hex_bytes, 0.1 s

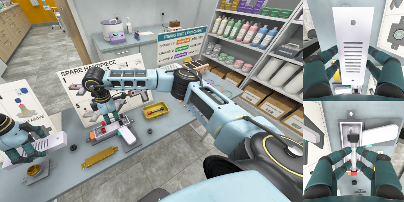R -185 441 312, 1 100 0, 50 -1 -87, 7, tips 18 -11 130, 19 13 130, -19 12 130, -19 -11 130. L -418 414 163, 0 100 0, -49 0 87, 52, tips 18 33 131, 19 -35 131, -19 -35 131, -19 33 131. Base. Camera 535, 0 72 70, 100 0 0

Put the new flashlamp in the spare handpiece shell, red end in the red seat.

7E67F7868800800800FFF800800800800800800800800800800800800800800800800800800A9D800800800800800800800800800800800800800800800
